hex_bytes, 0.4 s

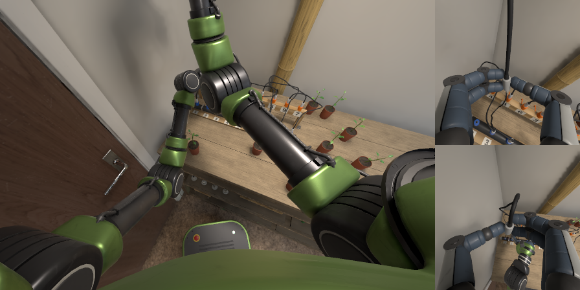R -91 124 643, 18 64 75, 98 -5 -19, 5, tips 0 -11 128, 12 10 131, -12 12 131. L -10 445 688, 12 31 94, 98 -20 -6, 7, tips 0 12 127, 12 -12 130, -12 -12 130. Base. Camera 1610, 0 86 51, 100 0 0

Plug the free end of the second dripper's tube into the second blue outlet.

80B8177FB7FF7FA814FFF80080080080080080080080080080D8018007FC7FF7F2FFF800800800800800800800800800800800800
